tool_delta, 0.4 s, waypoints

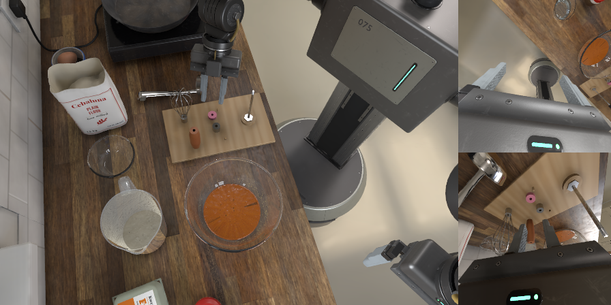R -14 693 461, -8 90 -44, 99 1 -16, 33. L 275 509 13, 0 100 0, -70 0 72, 110. Base. Camera 800, 4 91 41, 100 -4 0

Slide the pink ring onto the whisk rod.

R504499509502499507500 L500500500 B500500500
